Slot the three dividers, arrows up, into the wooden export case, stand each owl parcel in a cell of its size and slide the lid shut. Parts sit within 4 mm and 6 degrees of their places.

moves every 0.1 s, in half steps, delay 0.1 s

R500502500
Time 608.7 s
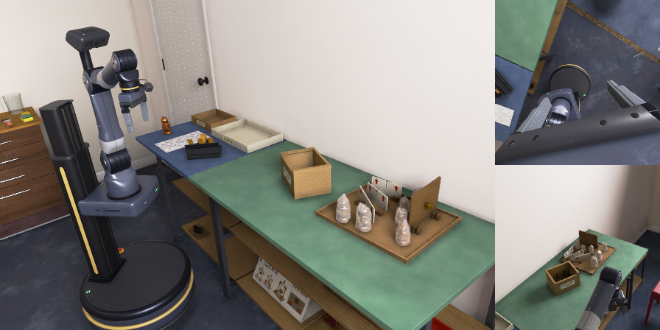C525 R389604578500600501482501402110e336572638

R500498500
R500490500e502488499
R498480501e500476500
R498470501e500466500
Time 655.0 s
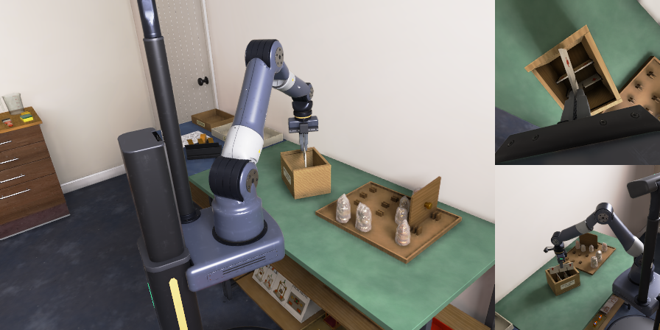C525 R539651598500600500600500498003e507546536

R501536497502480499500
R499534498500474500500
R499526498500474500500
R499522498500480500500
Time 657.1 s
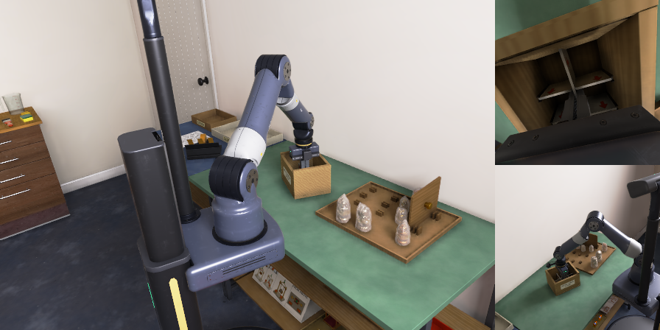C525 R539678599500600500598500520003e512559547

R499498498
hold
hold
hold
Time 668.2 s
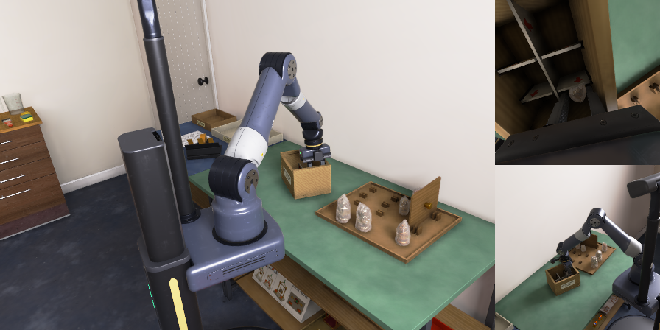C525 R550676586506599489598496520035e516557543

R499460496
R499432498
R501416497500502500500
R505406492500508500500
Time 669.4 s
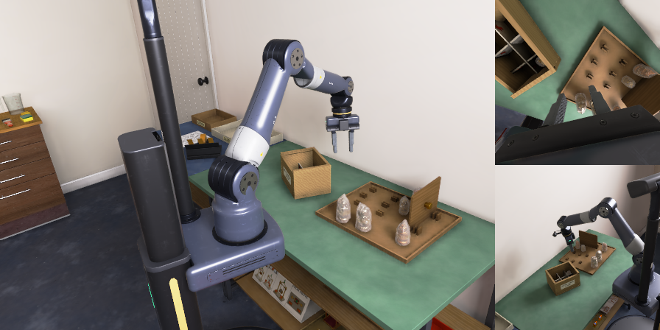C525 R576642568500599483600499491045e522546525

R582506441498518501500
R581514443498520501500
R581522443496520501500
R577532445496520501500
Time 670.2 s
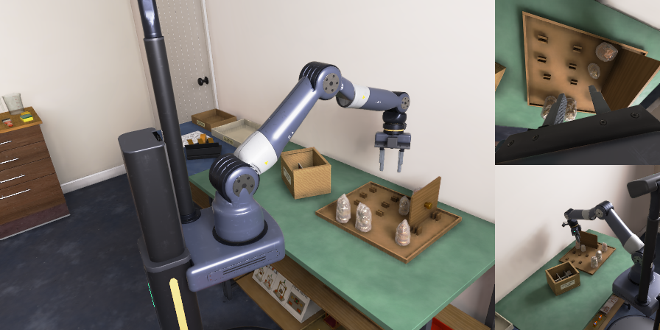C525 R610656545491597480592500461045e547566519

R547564465498516501500
R533550474497512499500
R521534483499508498500
R510516492500504500500
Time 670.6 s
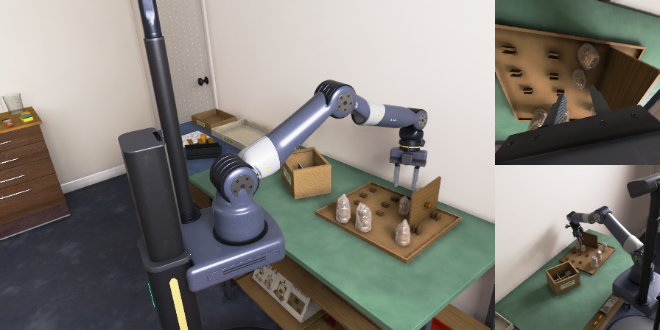C525 R618667539488597479588500452045e555578518

R501504497
hold
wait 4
R498500501
hold
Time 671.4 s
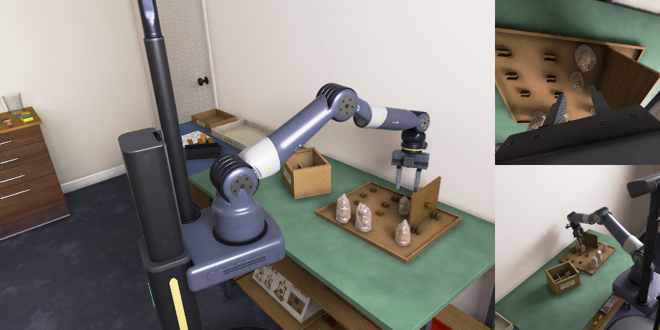C525 R619667539488597479588500452045e555578518

hold
hold
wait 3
R496514495
R495530491
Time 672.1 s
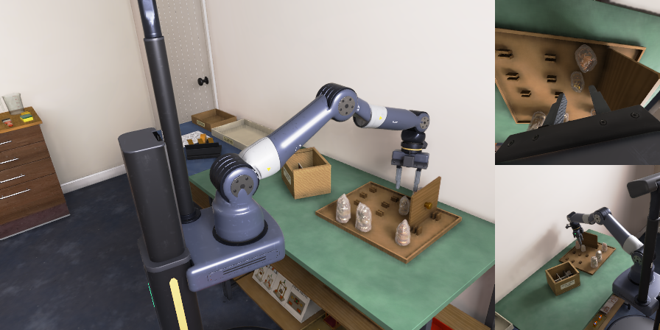C525 R618668539488597479588500452045e555579518

R496540489
R496544489
R496538489
R496528491500500500472
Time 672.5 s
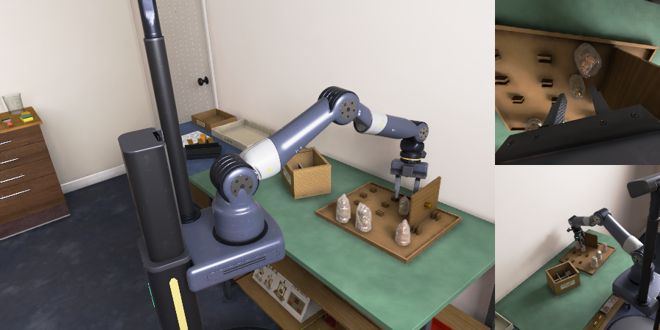C525 R618677537488597479588500452045e556582518

R496516495
hold
R499502498
hold
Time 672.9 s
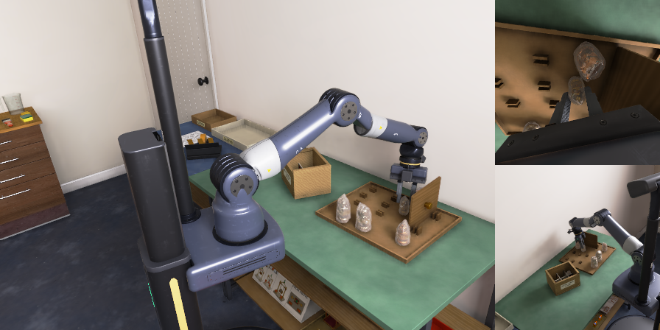C525 R617679536488597479588500452029e557582518

hold
hold
R499482498502496499500
R499458498500494500500
R497428499500490500500
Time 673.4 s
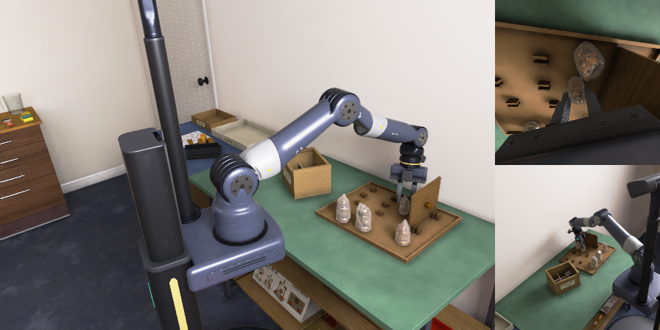C525 R618676536488597479589501453029e556579517

R496410501500486500500
R487400505500482500500
R473404513501480502500
R454414524499480503500
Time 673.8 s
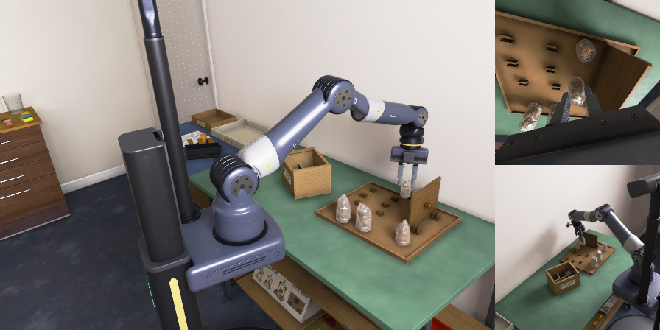C525 R616656537491597478593501464029e549567516

R436430533499480503500
R421454541501480502500
R414474544501482502500
R411490547500482500500
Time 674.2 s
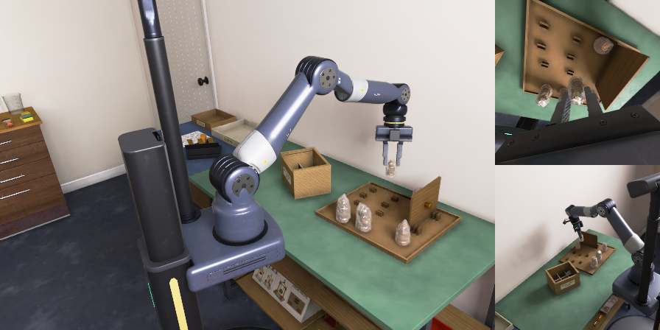C525 R601643545493597477598502479029e536554519

R408496550500484500500
R408500550501484502500
R407502548501484502500
R407502548501484502500
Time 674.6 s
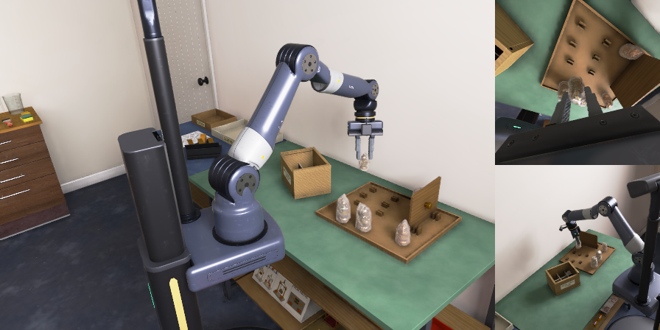C525 R581642556496597476600502492029e524546522

R408500550501484502500
R409500548501486502500
R409500548501488502500
R409502548501488502500
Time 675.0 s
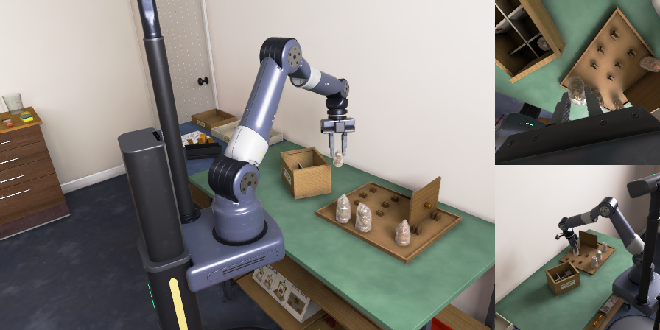C525 R561642567498597476600503503029e514543526

R407504548501488502500
R415508546501486502500
R421512541501486502500
R441516529501486502500
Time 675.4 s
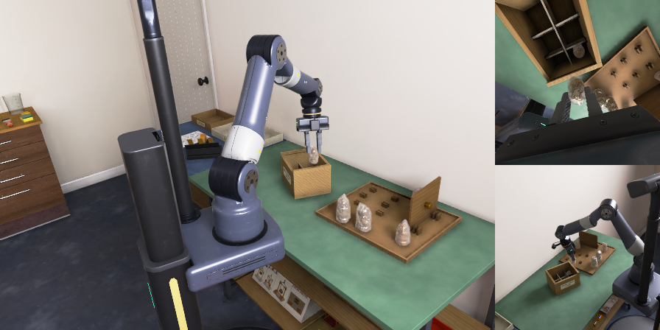C525 R541643578500597475599503514029e505542531

R464514518501488502500
R486510508
hold
hold
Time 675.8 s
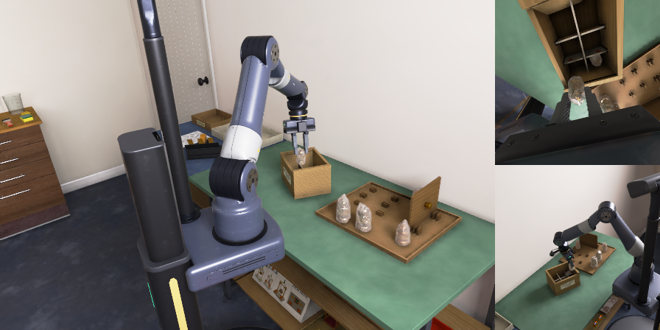C525 R534646582501597475598504520029e503543533

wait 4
R500500496
hold
hold
hold
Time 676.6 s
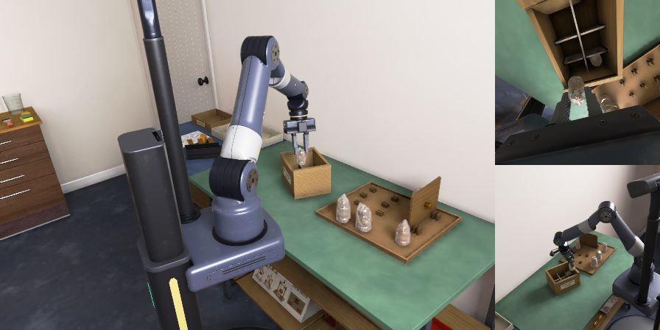C525 R535646582501597476598504520029e504543533

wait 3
R501520497
R501542497
R501558497
R499564498
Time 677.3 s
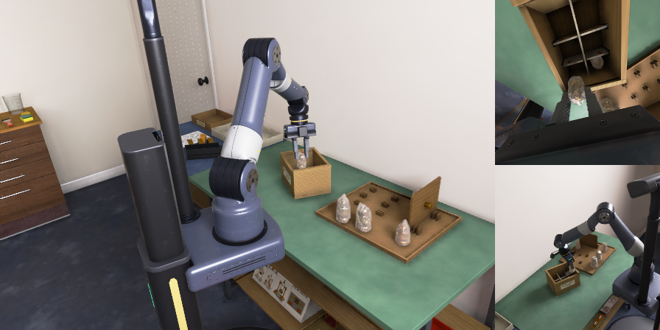C525 R535654582501597475598504520029e505546536

R499568498
R499568498
R499566498
R499560498
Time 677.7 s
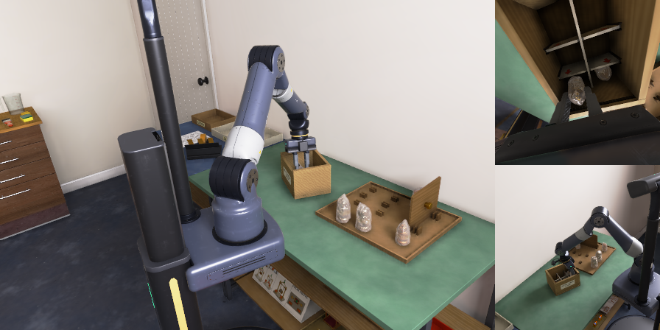C525 R535669582501597475598504520029e508552543

R499548498
R499534498
R497522499
R499514498500500500510
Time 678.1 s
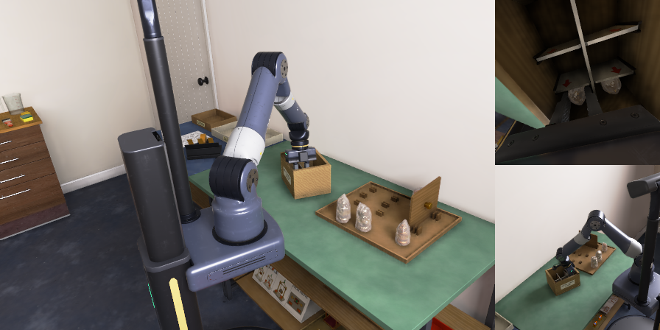C525 R535677582501597475598504520029e510557546

R499508498500500500506
hold
R499500498
hold
R499498498
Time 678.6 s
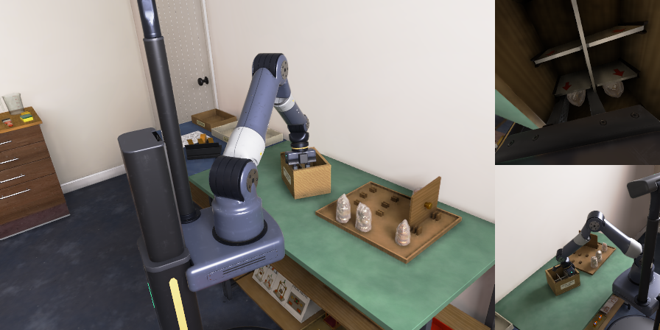C525 R535678582501597475598504520035e510557547

R499496498
hold
hold
hold
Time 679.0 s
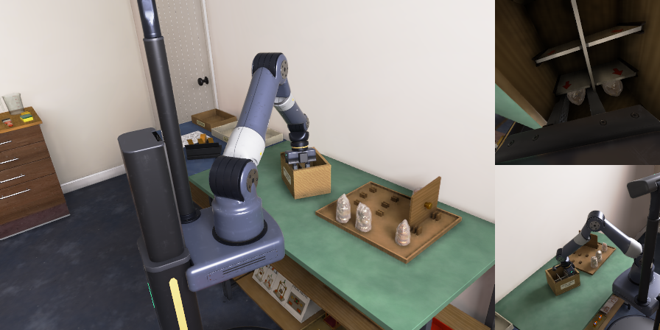C525 R535677582501597475598504520035e510557546

R499482498
R499458498
R499432496
R502414495502500499517
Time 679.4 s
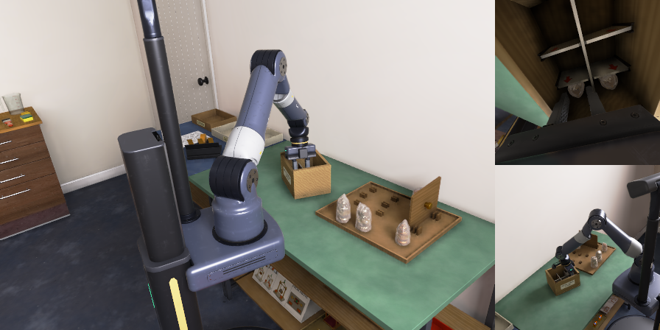C525 R535668582501597475598504520035e508552542

R514406492504500500500
R531410486506500500500
R557430476506500500500
R576452469507500502500
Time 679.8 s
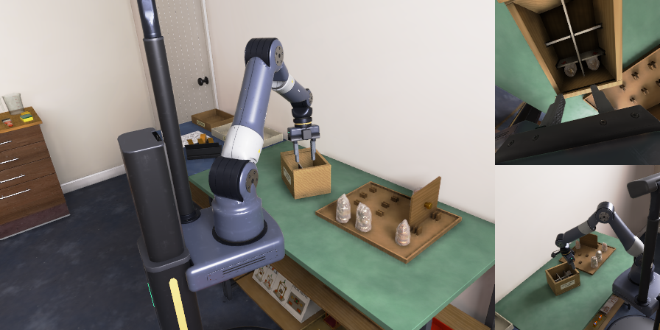C525 R542649579501598480598503520052e507543531

R588474462507500502500
R594488460506500500500
R594496460506500498500
R596500459504500499500
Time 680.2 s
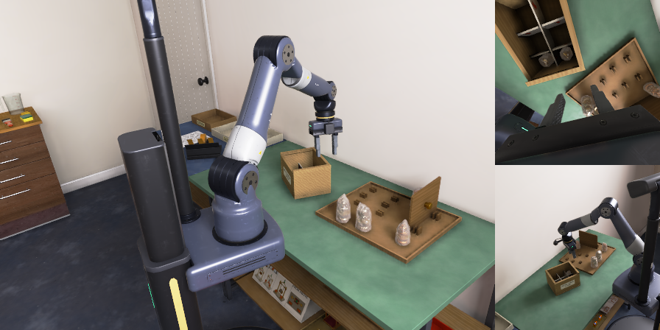C525 R562645571500599485598503520052e515543525

R594502460504498499500
R594502460506500500500
R594502460506500500500
R596502459506500498500
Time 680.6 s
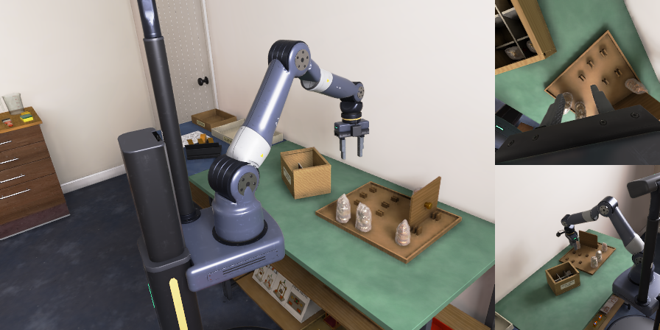C525 R583645563500599489598503521052e526547522

R594504460506500498500
R593508458506500500500
R592516460506500500500
R590526461506500500500
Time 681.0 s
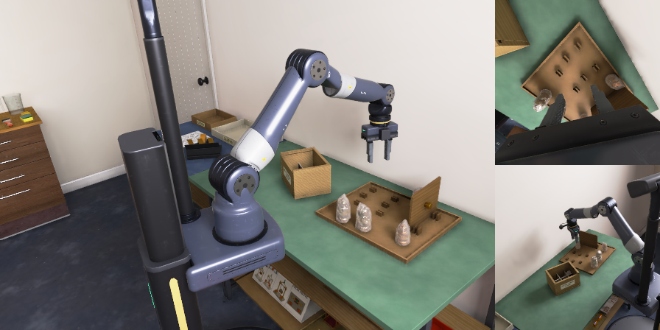C525 R604647554500600494598502521052e538555518

R588536462506500498500
R584544463506500498500
R576548469506500500500
R567552472506500500500
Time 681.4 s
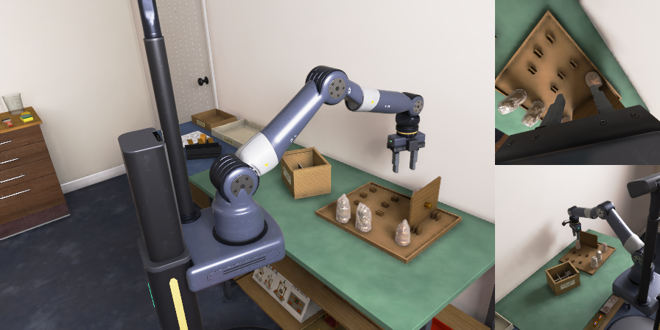C525 R623656547499600498598501521052e551569515

R548544479
R529530487
R512514493501500497500
R503504497
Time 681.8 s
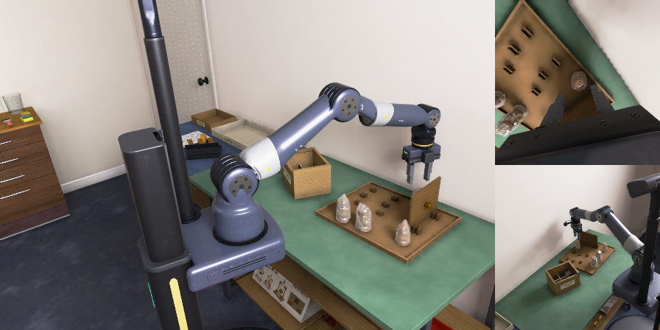C525 R631663544500600500598500521052e556578514

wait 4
R497500499
hold
hold
hold
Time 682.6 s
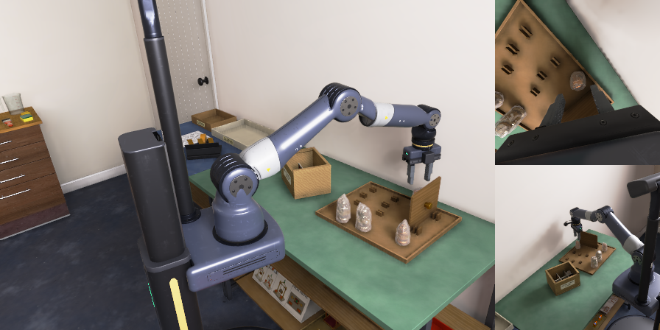C525 R631663544500600500598500521052e556577514

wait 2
R497512499
R499524498
R499536498
R499540498
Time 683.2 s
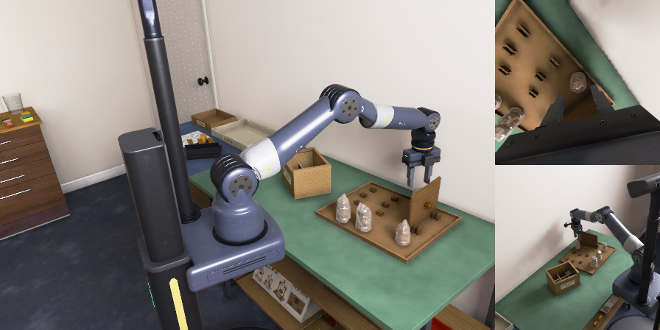C525 R631667544500600500598500521052e557580514

R499536498
R500524500500500500473
R499516498
hold
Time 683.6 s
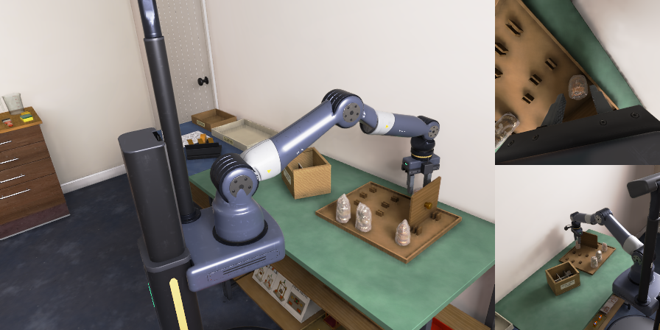C525 R631673544500600500598500521040e558583515

hold
hold
hold
R500480500500504500500
R498454501500508500500
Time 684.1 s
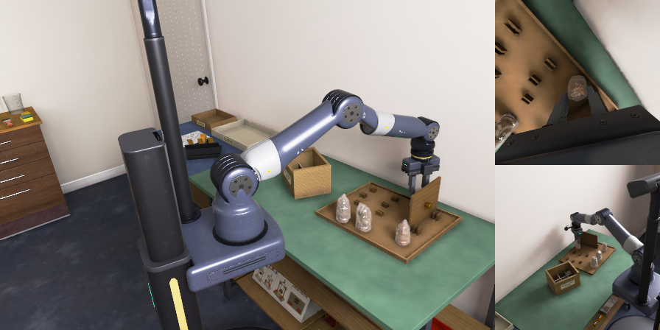C525 R631673544500600500598500521036e558582515

R497426499502514499500
R493408498500520500500
R482400505501524502500
R467404515501526502500
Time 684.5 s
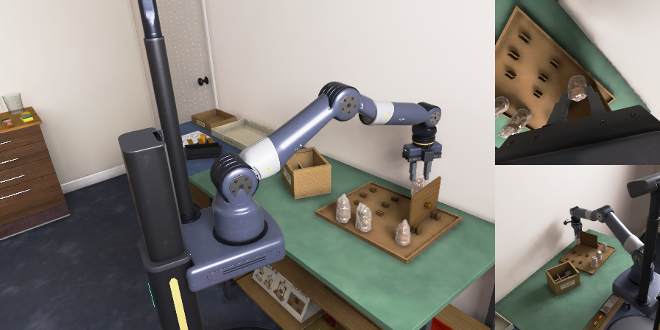C525 R630655544500600500600500508036e554572513

R447418525500528500500
R428434536500530500500
R416458543500528500500
R408478546501524502500
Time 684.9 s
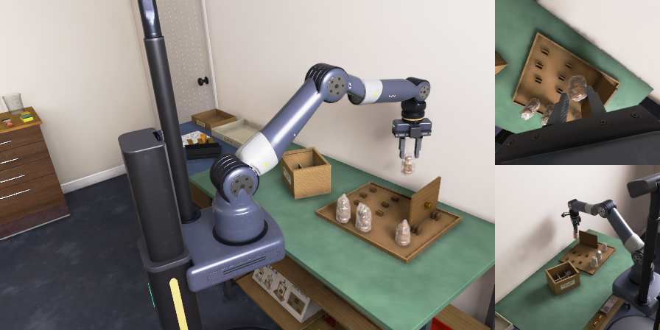C525 R617638551500600500599500486036e542557515

R405494547501522502500
R403498548500522500500
R401500549500522500500
R405500547503522501500
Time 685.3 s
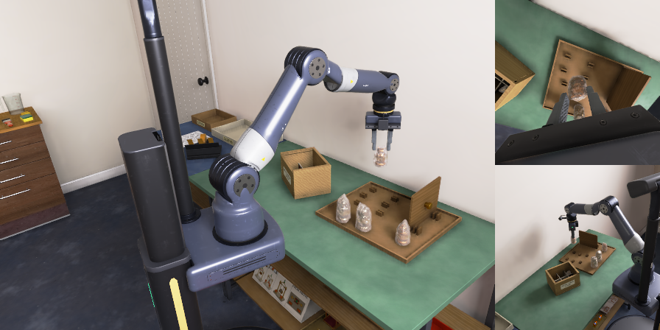C525 R596636562501600500595499469036e529547518

R403500548503522501500
R403500548501522502500
R405500547500522500500
R403502550500522500500
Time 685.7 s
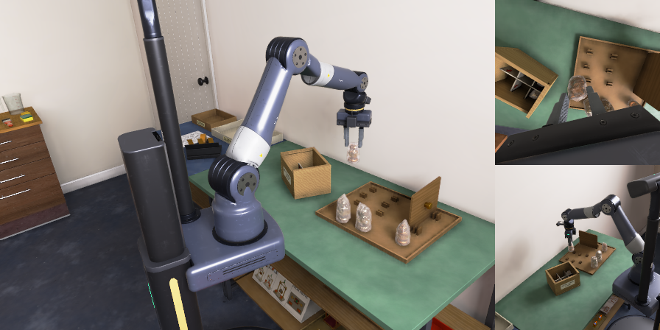C525 R575636573500600500588500453036e518542521

R401500549501520502500
R403500548501520502500
R405502547503518501500
R405506547503518501500
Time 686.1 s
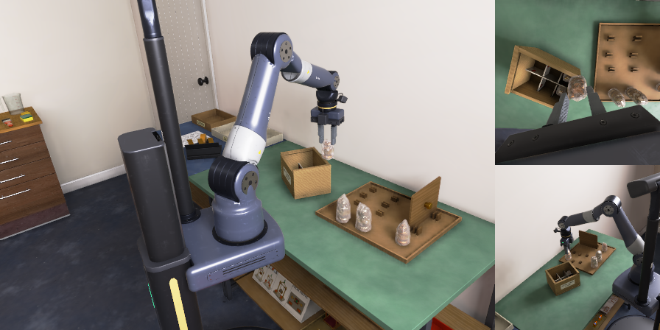C525 R554636584500600500580500440036e508539524

R410508545501520502500
R413512542500520500500
R438516528500518500500
R465514515501514502500
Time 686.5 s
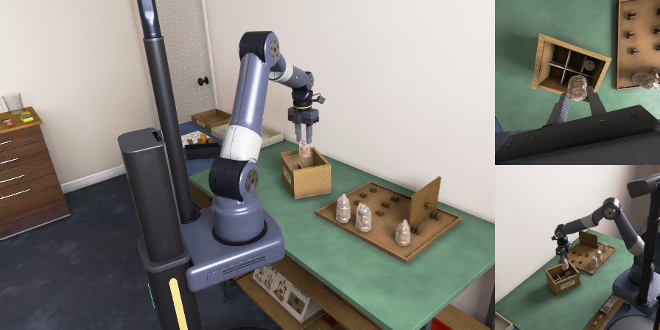C525 R534639594501600500570499429036e501539528

R485508506501508502500
hold
hold
hold
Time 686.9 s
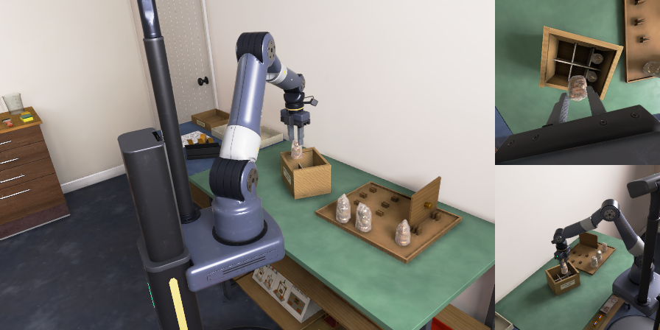C525 R531640595500600500566500425036e501539529

hold
hold
R503502497
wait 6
R499520496
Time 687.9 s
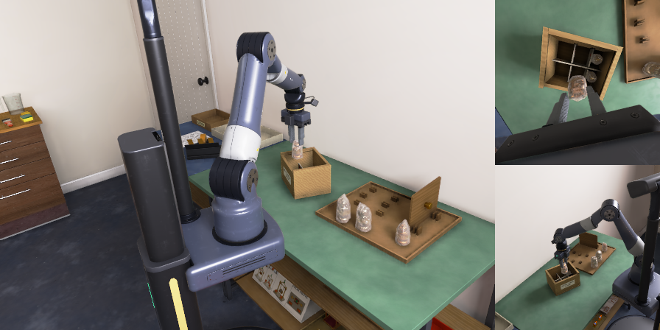C525 R532640595500600500566500425036e501539529

R499540496
R499556496
R499566496
R499570498
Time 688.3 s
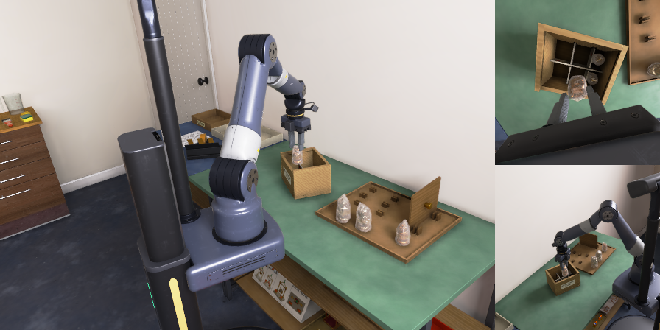C525 R531650595500600500566500425036e503543534

R499568498
R499566498502500499500
R499562498
R499548498
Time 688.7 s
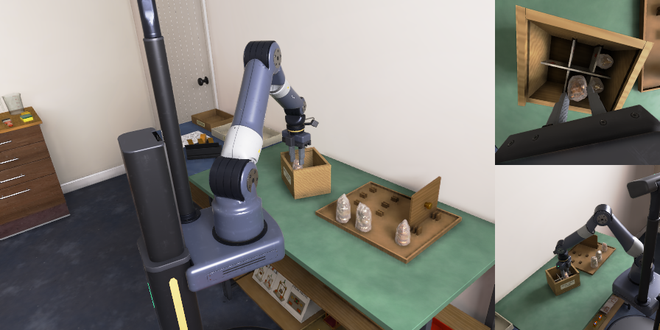C525 R531665595500600500566500425036e506549540

R499532498
R501522497
R501514497500500500510
R499506498500500500508
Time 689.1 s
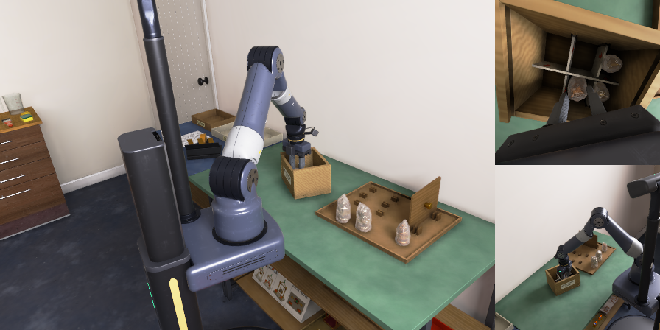C525 R532672595500600500566500425036e507552543

hold
hold
hold
R499498498
R499496498
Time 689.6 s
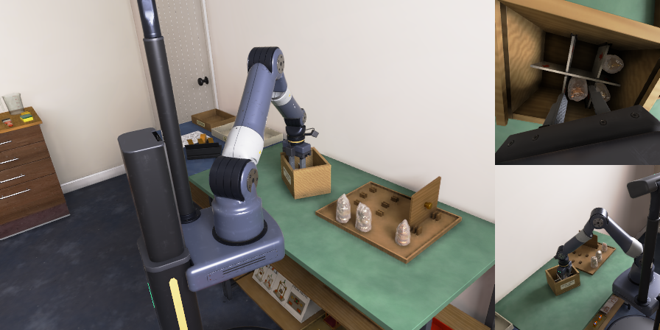C525 R531672595500600500566500425044e507552543

hold
hold
hold
R501482497
R500460496
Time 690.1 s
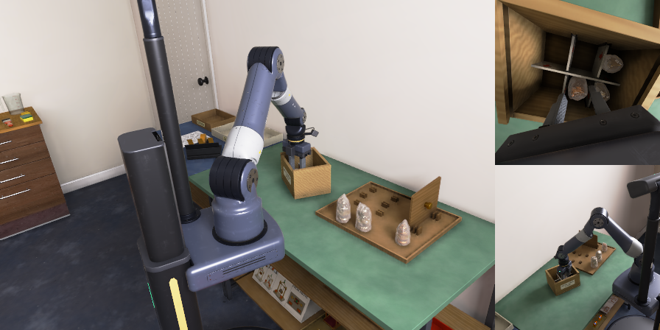C525 R531671595500600500566500425044e507551542

R503434492502494499500
R509422484502486499504
R525432460502480499500
R544452436502476499500
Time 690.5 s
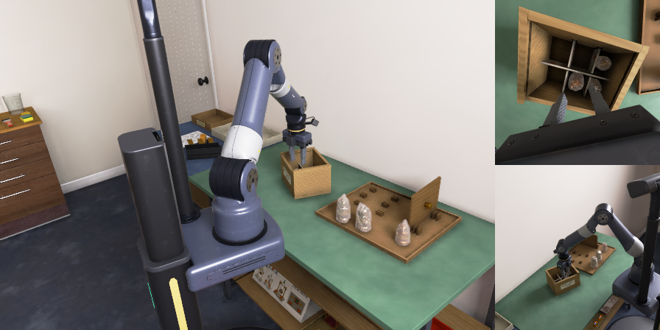C525 R533656593500600501571501430048e505543532

R555470419502478499500
R558486416502482499500
R558496416501482497500
R558500416501482497500
